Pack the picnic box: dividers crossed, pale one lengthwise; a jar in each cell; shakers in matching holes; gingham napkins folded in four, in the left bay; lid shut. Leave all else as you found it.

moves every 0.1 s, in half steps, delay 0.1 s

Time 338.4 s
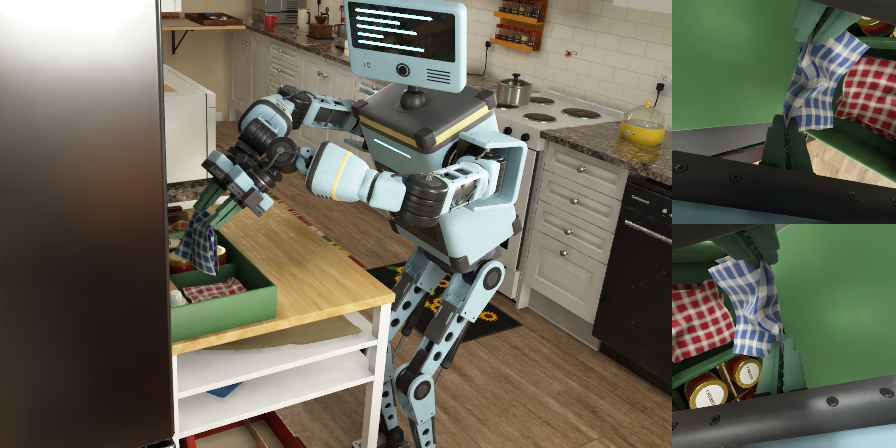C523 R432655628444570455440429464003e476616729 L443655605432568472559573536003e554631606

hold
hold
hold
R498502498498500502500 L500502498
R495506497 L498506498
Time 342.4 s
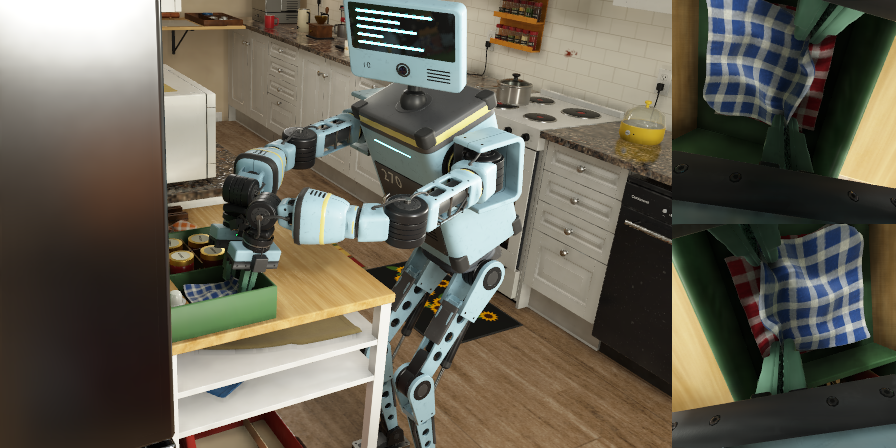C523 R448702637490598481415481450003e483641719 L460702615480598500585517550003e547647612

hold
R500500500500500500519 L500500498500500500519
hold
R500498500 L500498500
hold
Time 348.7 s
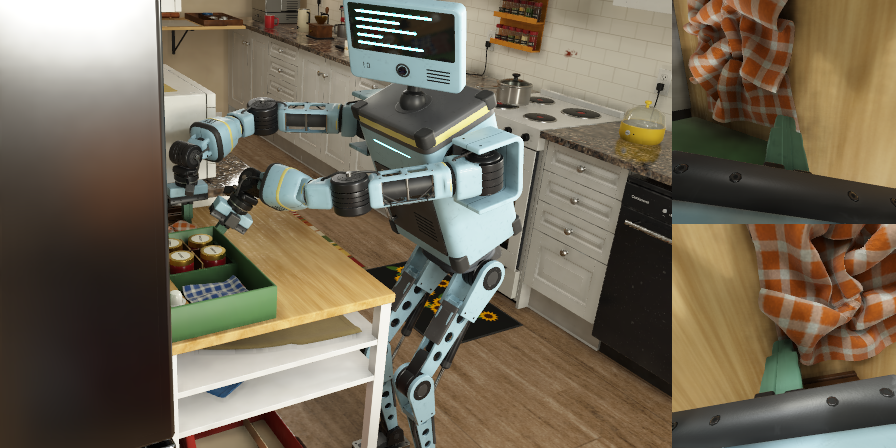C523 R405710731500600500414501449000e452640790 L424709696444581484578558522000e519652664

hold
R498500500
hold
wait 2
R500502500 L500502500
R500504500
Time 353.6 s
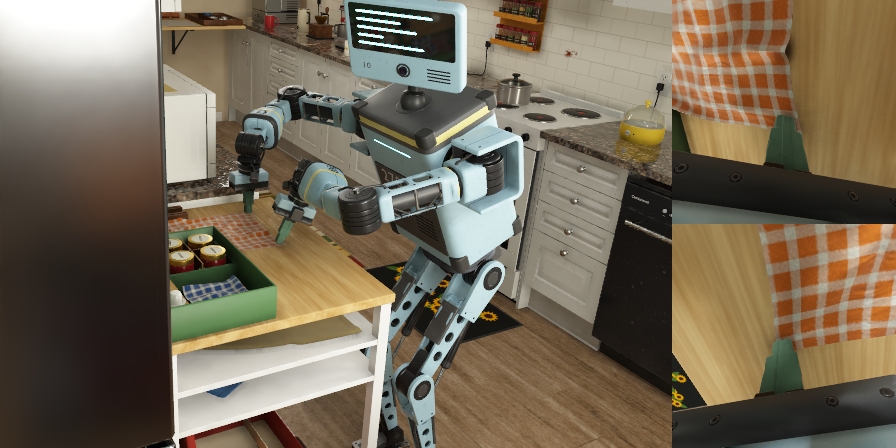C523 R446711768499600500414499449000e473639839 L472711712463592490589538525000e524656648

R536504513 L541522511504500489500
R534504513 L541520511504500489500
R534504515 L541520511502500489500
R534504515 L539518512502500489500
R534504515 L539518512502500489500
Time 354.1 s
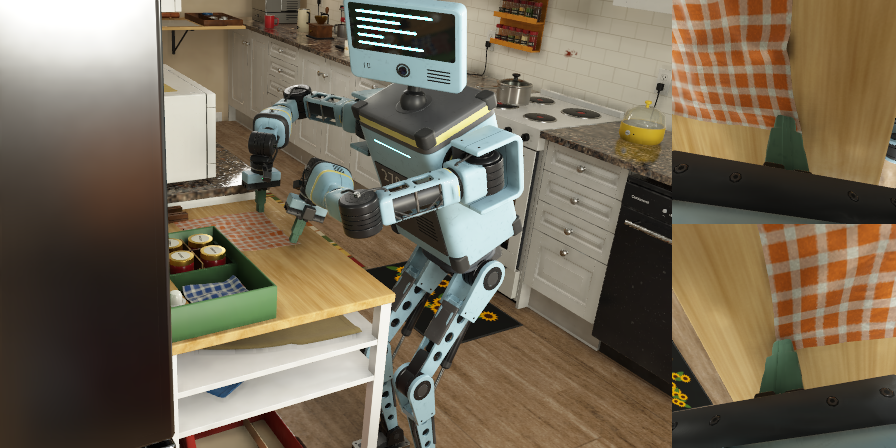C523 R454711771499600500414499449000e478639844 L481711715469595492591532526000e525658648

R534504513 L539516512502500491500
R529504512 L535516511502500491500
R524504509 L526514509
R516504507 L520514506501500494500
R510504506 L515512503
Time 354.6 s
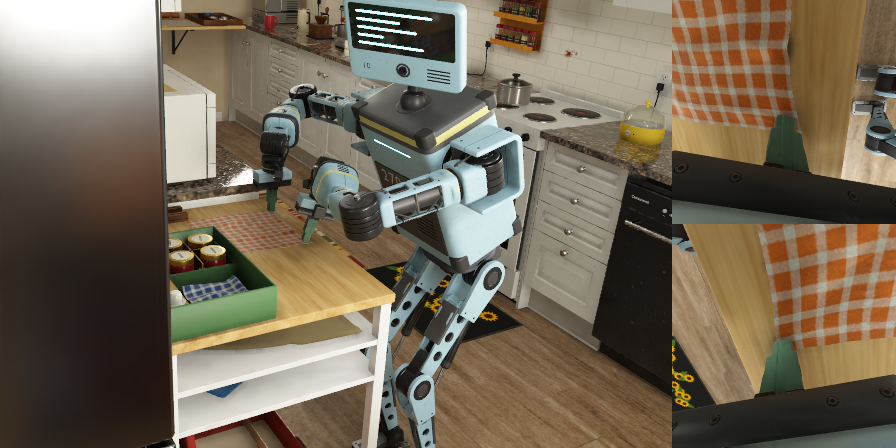C523 R462711775499600500414499449000e482639848 L490711717474596493593527526000e525660648

hold
R504504501
hold
hold
R500498500 L502506500
R498492498500500500510 L500498498499500496510
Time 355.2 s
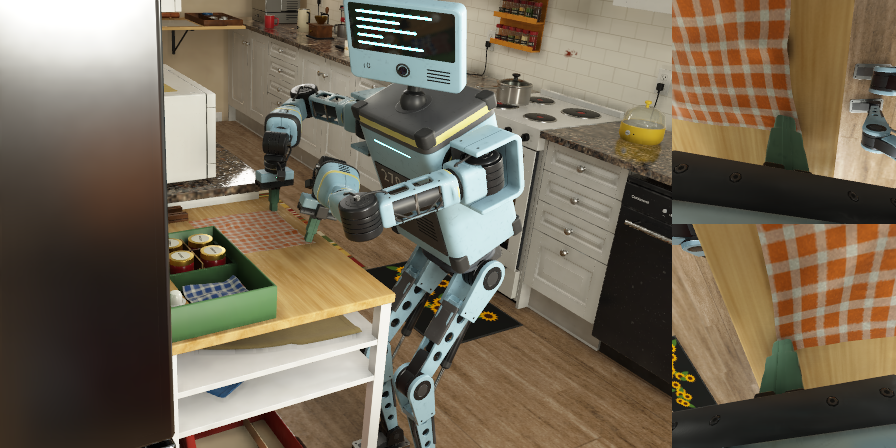C523 R464711775500600500414500449000e483639848 L492711718475597493593526526000e525660648

R490482494500500500507 L493486495499500496507
R483476489502500498516 L486474491501498496511
R469476480 L472474484504492491500
R455482471500500500523 L458482478505484487524
R445486465 L451486474507482484500
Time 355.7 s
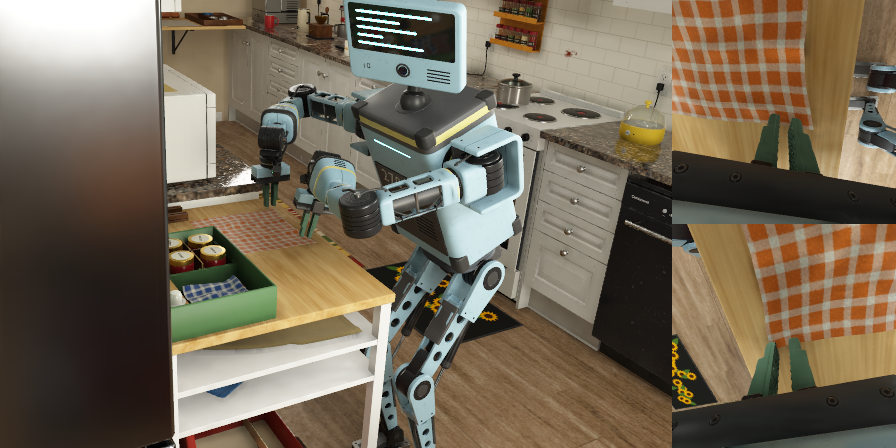C523 R460706773500600500414501449018e480638846 L489706716480598493593521529017e525658648

R441486466500502500504 L449486472507482484505
R441492464 L444492469507484484500
R440500462500500500505 L442500470505486487504
R441510464e466496456 L443508472506486489500
R446516467 L445514475506488489500
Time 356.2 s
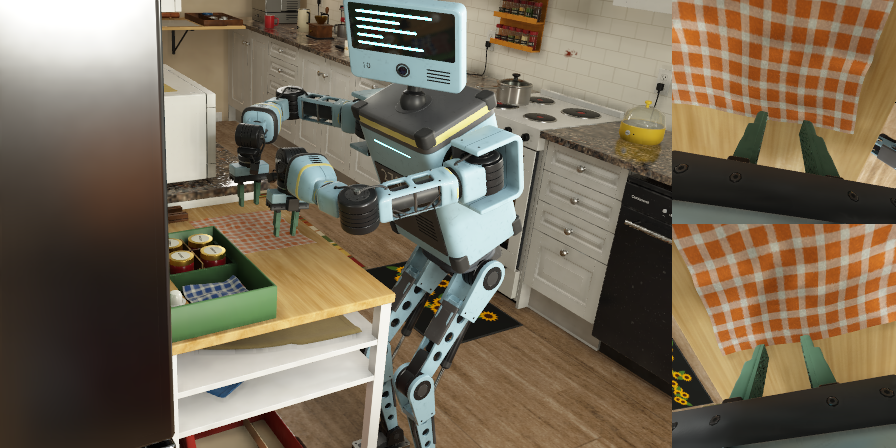C523 R444703763501600500414501450038e470639835 L474704708496600497589505545038e523656650

R462524478 L461524482505492493500
R481534490 L479532488
R493528495 L493530495
R498518498 L498520498
hold
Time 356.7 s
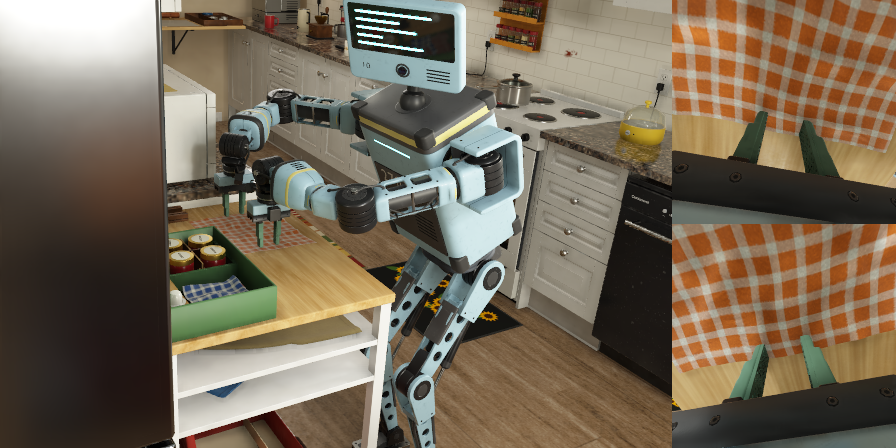C523 R435710758501600500414501449038e465640828 L465710704502600500586498550038e522658654

hold
R500500500
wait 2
R500504500 L500504500
R500506500 L500506500
R500508500 L500506500
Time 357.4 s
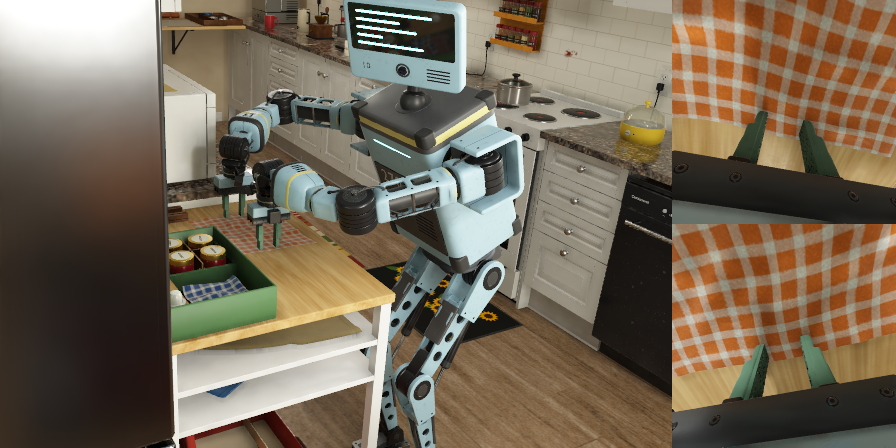C523 R435711758500600500414500449038e465640827 L465712704501600500587499550038e523658654

L500508500
hold
R500508500500500500495 L500508500500500500495
hold
R500506500 L500506500
L500506500502500498500
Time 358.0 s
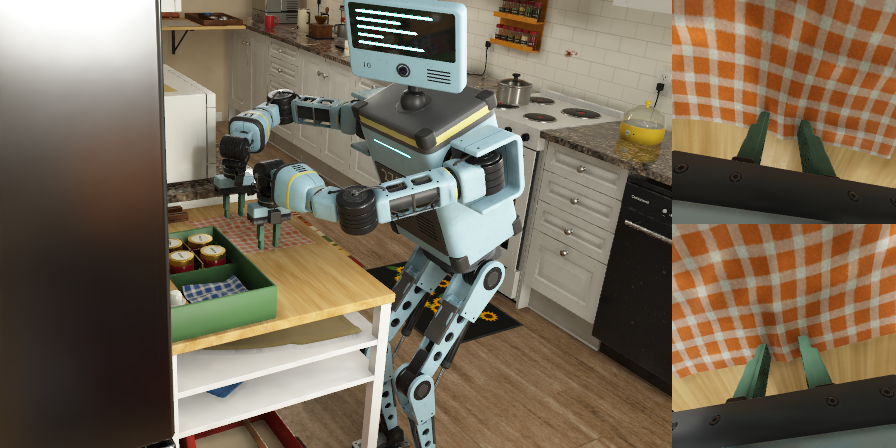C523 R435711758500600500414500449033e465640827 L465712704500600500587500550033e523658654

R500506500500500498495 L500506500502500498495
hold
R500506502500500500495 L500506500500500500495
hold
R500506502500500500495 L500506500500500498495
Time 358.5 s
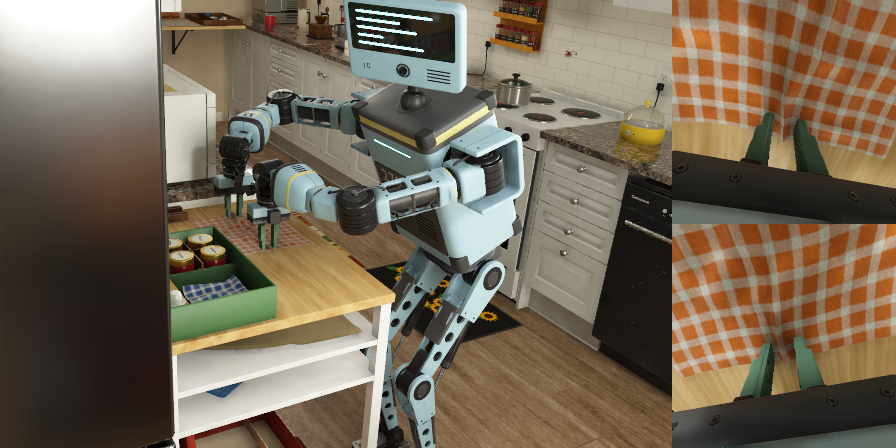C523 R435711758500600500414500449024e465640827 L465712704501600500587500550023e523658654

hold
R500508502500502498495 L500508502502500500495
hold
R500506500502500500496 L500506500500500500496
L500506500500500498500
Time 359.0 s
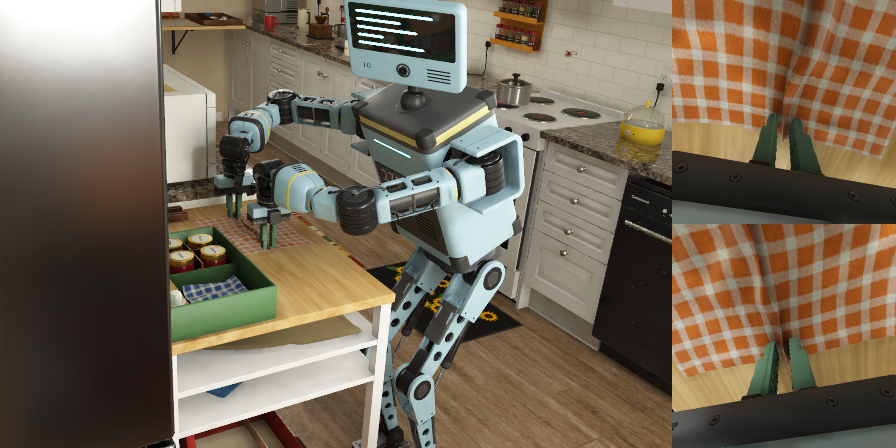C523 R435711758500600500413500450014e465640828 L465712704500600500587499550014e523658654

R500508502500500500497 L500506500500500498497
hold
R500506502500500498497 L500506500502500500497
hold
L500506500
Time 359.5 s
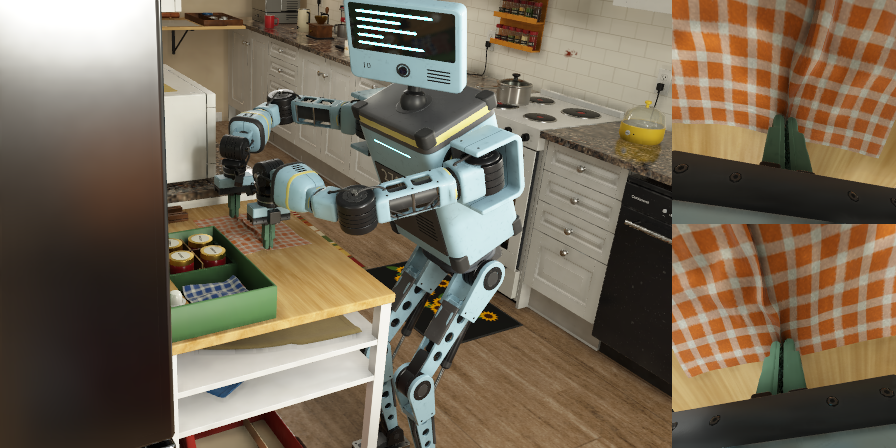C523 R435711758500600500414500450002e465640828 L465712704501600500587499550002e523658654

hold
L500508500
R500508500
L500506500
hold
hold
R500506502
L500508500
hold
L500506500
hold
hold
R500508500
hold
hold
R500506502
L500508500
hold
L500506500
R500508500
hold
hold
R500506502
L500508500
hold
L500506500
R500508500
hold
hold
hold
R500506502 L500508500
hold
L500506500
R500508500
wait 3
R500506502 L500508500
hold
L500506500
R500508500
hold
hold
L500508500
R500506502
L500506500
hold
R500508500
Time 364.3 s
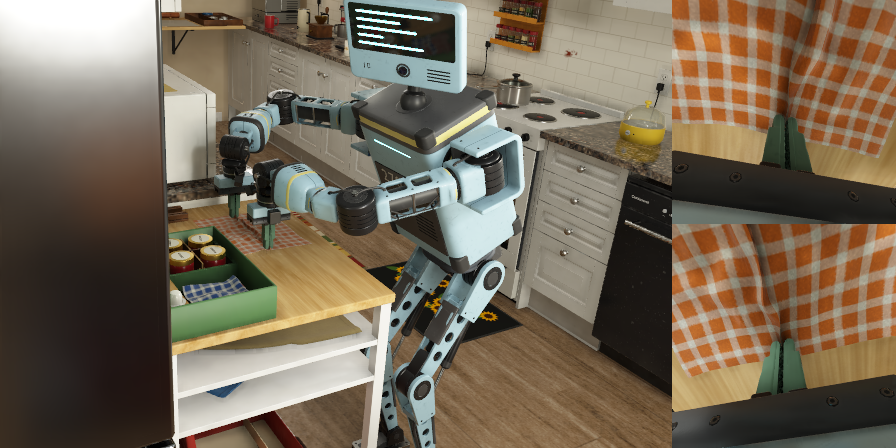C523 R435711758500600500414500450002e465640828 L465712704501600500587499550002e523659654

hold
hold
R500506502 L500508500
hold
hold
R500508500 L500506500
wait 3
R500502502 L500502500
R500496502 L500496500
R500486500 L500484500
R500472500 L500470500
R500458500 L502458500498500500500
R500450502 L502452500
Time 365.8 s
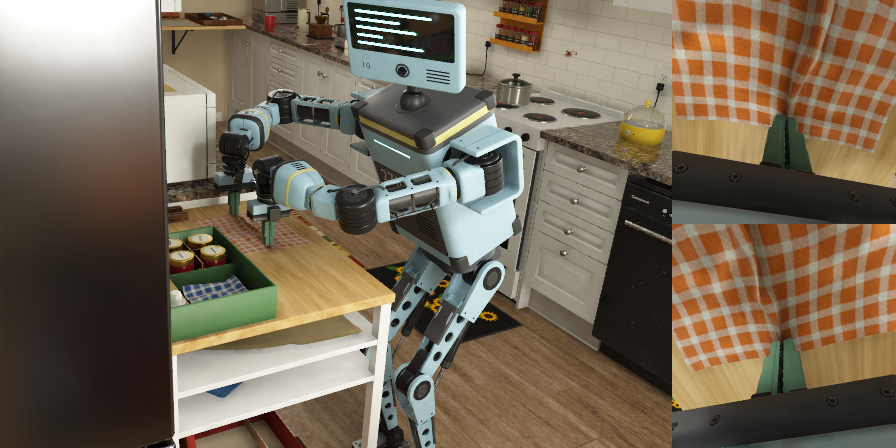C523 R435708758501600500413501450002e465640828 L465708704501600501587499550002e522657653

R500448500 L500448500
R500450500 L500446500
R502450500 L502448500
R502448500 L503448497e497468495
R509450496 L511452494e500462484
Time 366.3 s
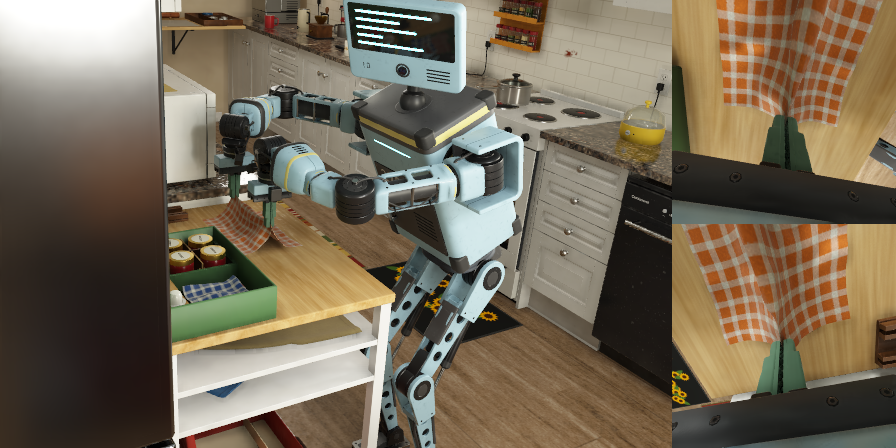C523 R435694758500600500414500450002e466636829 L465694704501600500586499550002e521650653

R518454490502500502500 L520456489e504458472
R529462483 L529464483e510462463
R535468480500498500500 L537468480e513462458
R538472479 L540472479500500500500e517472457
R540476479 L542476478e516486462
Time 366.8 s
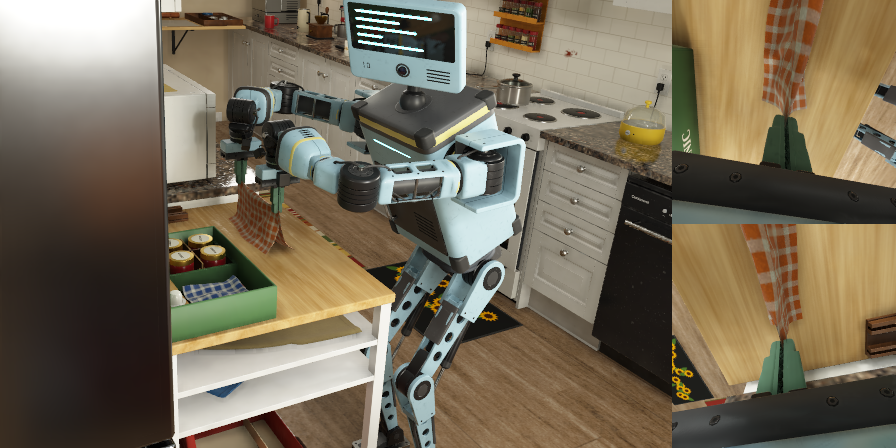C523 R441682755500600501414500449002e465633828 L471682700500600500586500550002e523639645

R542482476 L544482476e520482459
R544490476 L545490474500498498500e523476456
R545494474 L547496473e524484458
R547500473e490492482 L548500475
R548502475e491488479 L548502475
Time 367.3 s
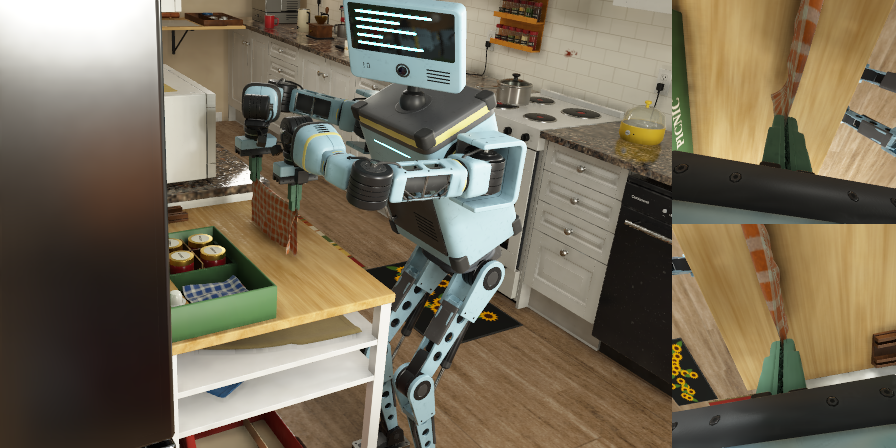C523 R452677749500600500414500449002e463631824 L482678694500600500586500551002e528634633

R546500476 L548502475
R546502476 L545502474
R548506475 L547504473
R547500473 L547500473
R547500473 L547502473
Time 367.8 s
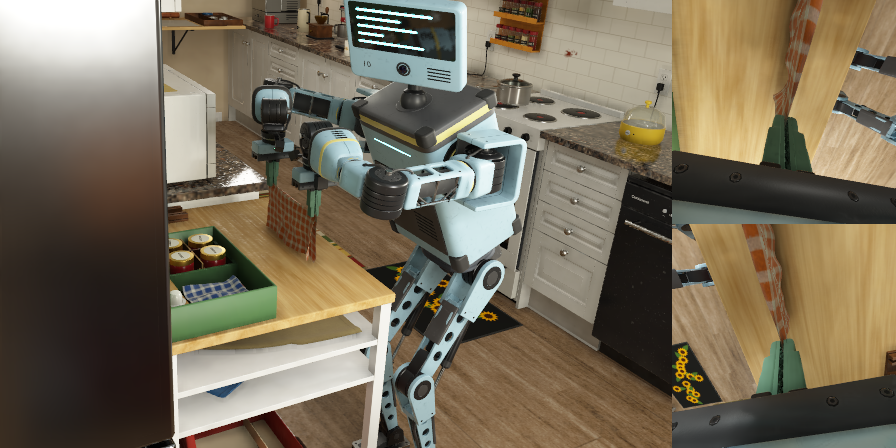C523 R466678741500600501414500449002e460629818 L497678687500600500586500551002e536635622

R548502475 L545502474
R546502478 L544502476
R535502482 L535502482
R522502487 L524502487
R521502485500498498500e498466482 L518500488
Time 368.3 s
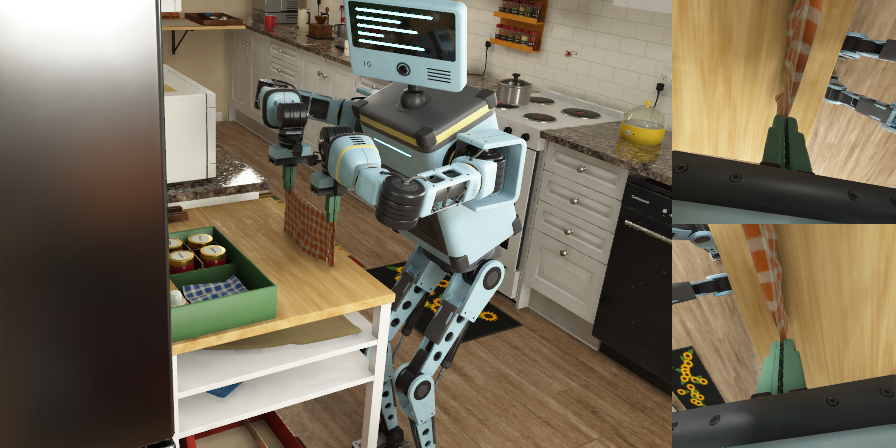C523 R478678735500600501414500449002e457628809 L508679680500600500586500551002e544637614

R523502485500496498500e508416480 L518500490e507502494
R518500488500498500500e522388481 L518502488e515500486
R514506481e526392468 L518510478
R512516469500502500500e525404447 L516518468
R493520467502502498500e516444450 L494522464502500498500
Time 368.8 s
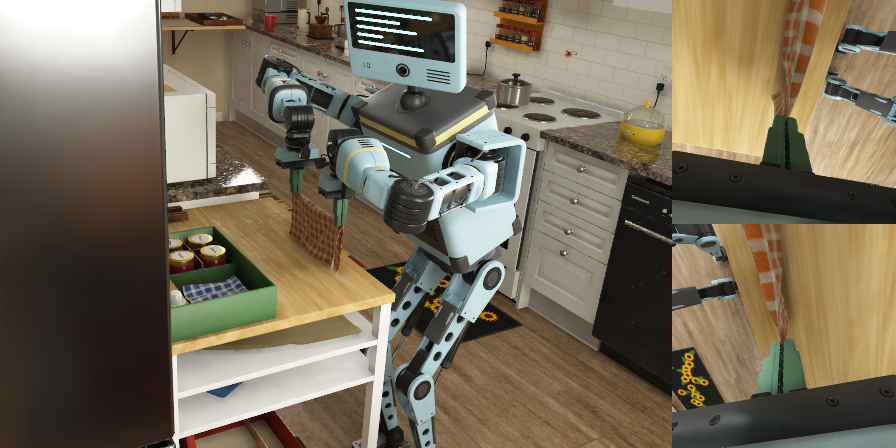C523 R483679731500600501415501448002e460607802 L513679676500600500586500551002e549637610

R471516470501502496500 L470516468503500495500
R459514472501500496500 L460514474503500493500
R458516474503500495500 L456514477501500496500
R460520474503500495500 L458520476502500498500
R462526476 L460526476503500497500
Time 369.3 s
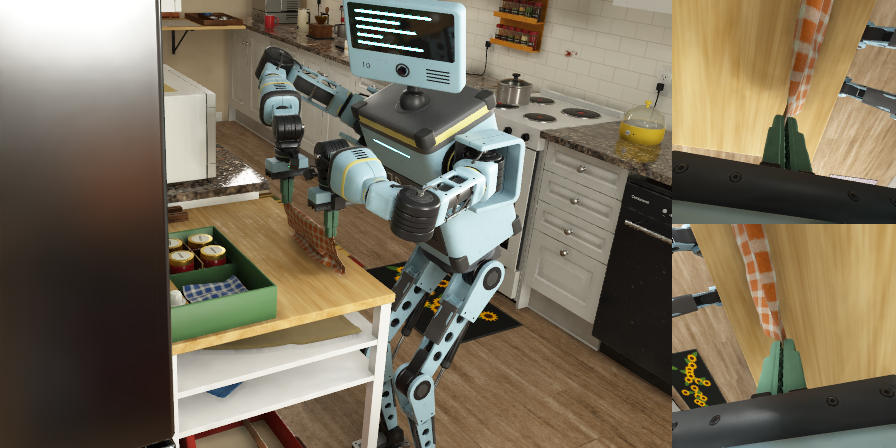C523 R476684722504600503414505449002e460602792 L506684668504600502586495551002e552641608

R462530478502500498500 L462530478
R465532479502500498500 L465532479502500498500
R467534481 L465534481
R467536481502500498500 L465534481502500498500
R465536481 L465534481
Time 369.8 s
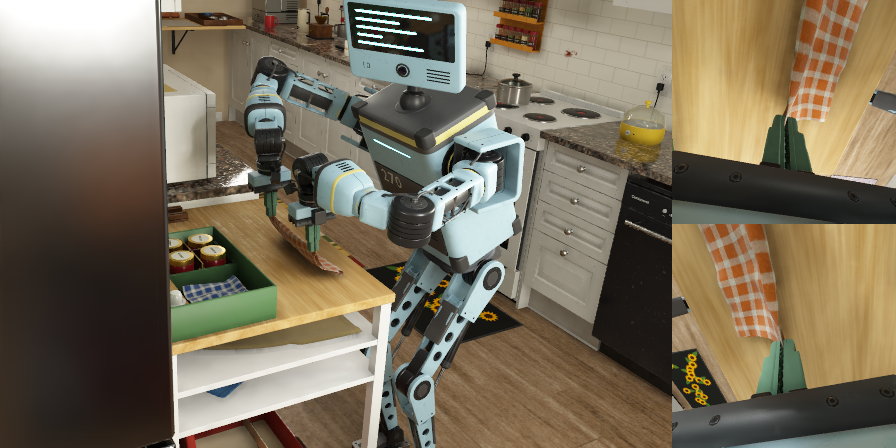C523 R466692716506600504414508449002e457609786 L496693662507600504586492551002e550645610

R465536479e494520475 L465536481
R467536479e496518472 L467536481
R469536480 L467536479
R467536481 L465536481e488508513
R467536481 L465534481e487506513
